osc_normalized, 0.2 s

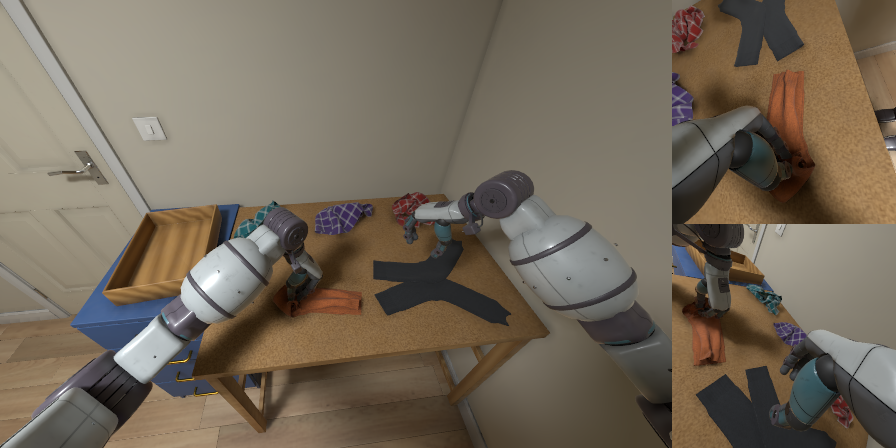R 634 -303 994, 0 -1 -100, 82 57 0, 55, tips 21 20 153, 30 96 155, 6 96 154. L 605 73 844, -21 48 -85, -36 78 52, 0, tips 23 -50 151, 30 -71 154, 6 -69 153. Base. Head -6 41. Camera 167 -9 1505, 75 -8 -66, -10 -99 0

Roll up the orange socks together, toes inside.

[0.000, 0.000, 0.000, 0.000, 0.000, 0.000, 0.07, 0.000, 0.000, 0.000, 0.000, 0.000, 0.000, 0.000, 0.000, 0.000, 0.011, -0.017, -0.013, 0.040, 0.024, -0.026, 1.00, 0.000, 0.000, 0.000, 0.000, 0.000, 0.000, 0.000, 0.000, 0.000, 0.000, 0.000, 0.000, 0.000, 0.000]
